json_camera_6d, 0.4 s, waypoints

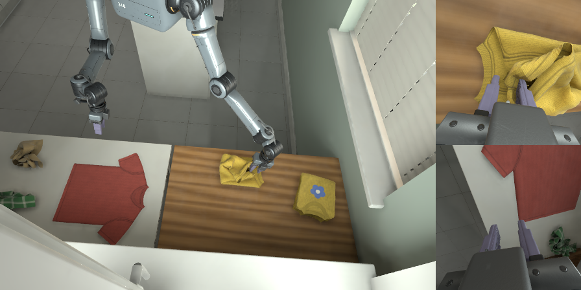R -541 -77 1300, -22 66 72, -2 74 -68, 34. L 189 123 1438, -28 50 82, -96 -21 -19, 32. Base. Camera 2093, 5 -53 -84
{"right": {"position": [-0.541, -0.077, 1.300], "rotation": [0.975, 0.166, 0.146, -0.024, 0.737, -0.676], "gripper": 0.034}, "left": {"position": [0.189, 0.123, 1.438], "rotation": [-0.075, 0.839, -0.539, -0.958, -0.211, -0.195], "gripper": 0.032}, "base": [0.000, 0.000, 0.000]}

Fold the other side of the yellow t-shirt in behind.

{"right": {"position": [-0.541, -0.077, 1.300], "rotation": [0.975, 0.166, 0.146, -0.024, 0.737, -0.676], "gripper": 0.034}, "left": {"position": [0.212, 0.122, 1.435], "rotation": [-0.076, 0.838, -0.541, -0.987, -0.142, -0.081], "gripper": 0.032}, "base": [0.000, 0.000, 0.000]}
